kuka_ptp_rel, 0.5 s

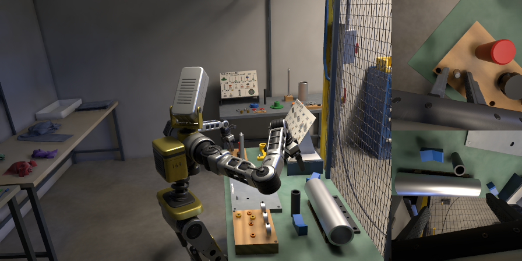R joints 100 83 -75 125 -91 91 -130, 392 -339 1099, 41 0 -91, 13 99 6, 110. L joints 57 49 -56 50 70 -69 -5, 562 479 828, 24 0 -97, 0 -100 -1, 32. Torso joints 423. Base. Camera -523 -1325 1775, 39 85 -35, 89 -45 -10

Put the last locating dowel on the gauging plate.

L: PTP_REL {A1 0.35, A2 0.05, A3 0.06, A4 0.22, A5 -0.08, A6 -0.47, A7 0.16}
L: GRIP(0.0)
